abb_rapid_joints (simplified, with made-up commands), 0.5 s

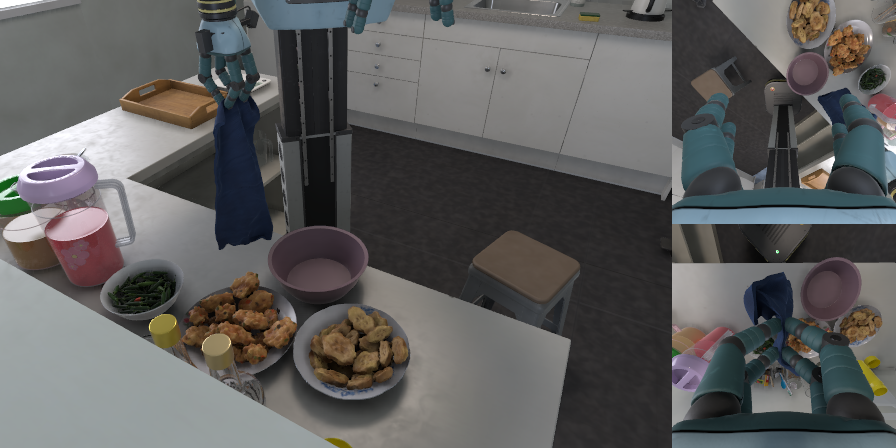R joints 74 78 -71 140 93 -94 17, 321 -240 382, -2 3 -100, 70 71 0, 0, tips 18 -8 131, 19 7 131, -19 3 131, -19 -12 131. L joints 114 7 -95 67 -67 98 -30, 495 -5 535, 0 0 -100, 0 -100 0, 112, tips 19 66 131, 19 -66 131, -19 -66 131, -19 66 131. Torso joints 903. Camera 1120 -270 678, -77 21 -60, 27 96 -1
T_ROB_R: MoveAbsJ [74.4,77.6,-71.1,140.0,92.6,-94.0,16.6], v10, fine, tool0;
T_ROB_R: g_MoveTo 0.0;
T_ROB_R: Set_thumb [18.3,-8.4,131.1];
T_ROB_R: Set_index [18.6,7.2,131.5];
T_ROB_R: Set_middle [-18.6,2.9,131.0];
T_ROB_R: Set_ring [-18.6,-12.0,130.7];
T_ROB_L: MoveAbsJ [114.5,7.5,-94.7,67.3,-67.0,98.1,-29.5], v10, fine, tool0;
T_ROB_L: g_MoveTo 111.7;
T_ROB_L: Set_thumb [18.6,66.1,131.0];
T_ROB_L: Set_index [18.6,-66.1,131.0];
T_ROB_L: Set_middle [-18.6,-66.1,131.0];
T_ROB_L: Set_ring [-18.6,66.1,131.0];
Set_torso [902.9];

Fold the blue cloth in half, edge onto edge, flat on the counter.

T_ROB_R: MoveAbsJ [74.4,77.7,-71.1,140.0,92.6,-94.0,16.6], v10, fine, tool0;
T_ROB_R: Set_thumb [18.7,19.3,114.2];
T_ROB_R: Set_index [18.6,-31.6,101.5];
T_ROB_R: Set_middle [-18.6,-32.0,102.0];
T_ROB_R: Set_ring [-18.6,25.8,104.7];
